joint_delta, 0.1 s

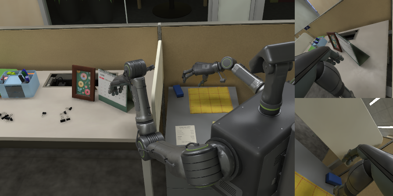R joints 27 37 78 73 -53 -56, 781 -410 133, 48 11 -87, 61 67 42, 78, tips 18 8 148, 28 103 149, 7 104 149, -12 48 78, -26 46 71. L joints 56 -3 99 -7 -116 14, 726 84 321, 0 0 -100, -100 0 0, 114, tips 18 13 147, 25 -124 148, 5 -125 149, -15 -125 145, -33 -123 122. Torso joints 576. Camera -376 795 1307, 63 -48 -61, -64 -77 -7

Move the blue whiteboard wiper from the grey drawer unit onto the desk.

R590436389367440359501t500500500i500500500m500500500r500500499l500500500 L500500501501499500500
